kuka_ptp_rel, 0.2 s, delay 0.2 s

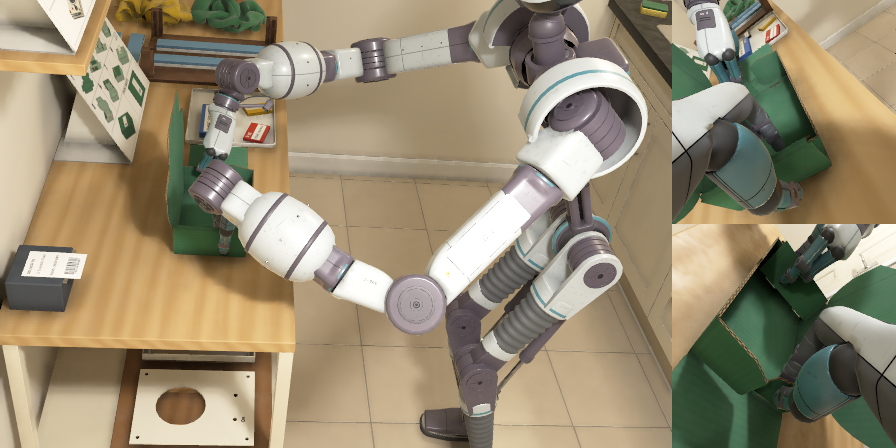R joints 70 38 -51 90 76 -60 -56, 799 -121 51, 35 0 -94, 9 99 4, 0, tips 20 50 152, 26 66 155, 9 56 79. L joints 64 27 -33 85 76 -89 -56, 743 119 55, 1 -2 -100, -2 100 -2, 26, tips 22 -28 153, 21 -94 155, 9 -53 90. Torso joints 496. Base. Camera 722 1582 1246, -12 -78 -61, -99 7 11

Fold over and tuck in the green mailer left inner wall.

R: PTP_REL {A1 -0.01, A2 0.07, A3 0.03, A4 0.12, A5 0.02, A6 -0.04, A7 0.06}
L: GRIP(19.1)
L: SET_thumb({thumb_x -0.4, thumb_y -2.3, thumb_z 0.0})
